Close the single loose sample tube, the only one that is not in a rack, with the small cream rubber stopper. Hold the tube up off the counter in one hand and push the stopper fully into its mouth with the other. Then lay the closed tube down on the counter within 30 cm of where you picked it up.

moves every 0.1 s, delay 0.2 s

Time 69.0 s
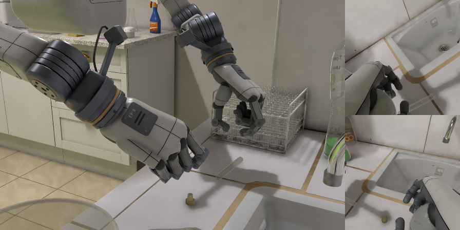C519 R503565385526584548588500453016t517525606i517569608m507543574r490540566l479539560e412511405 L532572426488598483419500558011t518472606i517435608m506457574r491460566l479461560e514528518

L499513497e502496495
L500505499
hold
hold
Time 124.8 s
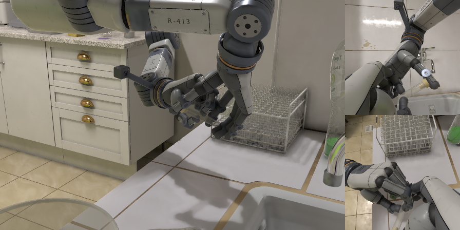C519 R512556414434573519569547555088t514495625i521595627m502601625r488597621l472597606e467507411 L517558414525543413433573517000t518465607i519445609m507455563r490457555l478458551e495539524

Rt502540499i499487501m503488501r500499500
Rt502534496i499488500m502493500r500498500l500499501
Rt502531495i499490499
Rt502528495m502494500r500498500l500498501
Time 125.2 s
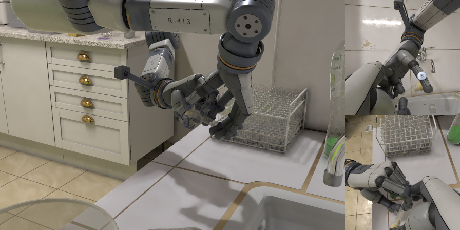C519 R512556414434573519569547555066t515509627i522587629m502594626r488597621l472597606e467507411 L517558414524543413434573518000t517465607i519445609m506455563r490457556l478458551e496539525

Rt502523495r500498500l500498501
Rt500477497i498515496m502505499r500502500l500502499
R502501503t500472497i498518496m503506500l500502499 Lt503485492i503516488
R503501504t500471496i498520495m503507499
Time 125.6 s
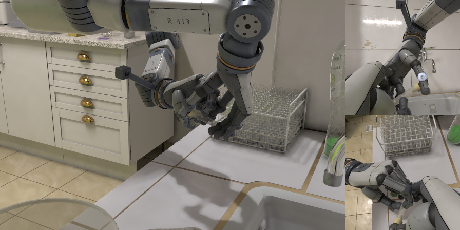C519 R512556414434573519569547555055t515517626i522583628m501592626r487594621l472595607e467507411 L518558414525543413433572517000t518465607i519445609m506455563r490457556l478458551e496539525

Rt500493499i497518496
Rt500504501i497514496m504504499
Rt500507502m505503500
Rt500504501i496502499m505501500 Lt502486493i503514490
